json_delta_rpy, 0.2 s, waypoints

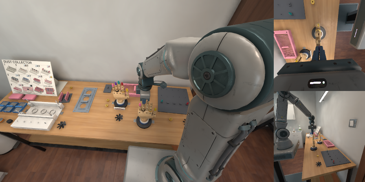R 388 157 263, 0 0 -100, -100 -6 0, 2. Base. Camera 2 159 784, 66 7 -75, 10 -99 0

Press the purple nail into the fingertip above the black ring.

{"arm": {"position": {"x": -0.2, "y": 0.6, "z": -4.9}, "grip": 0.00}}
